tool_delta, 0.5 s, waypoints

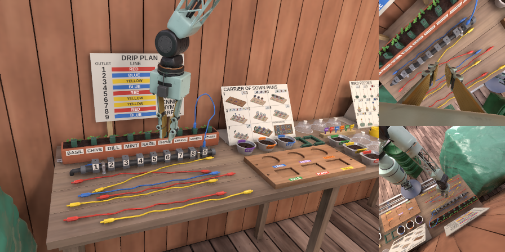R -58 425 943, -3 99 12, 91 7 -40, 24. Base. Camera 602, 2 38 92, 100 -6 0

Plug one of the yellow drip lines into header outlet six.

R391460520508437538500 B500500500
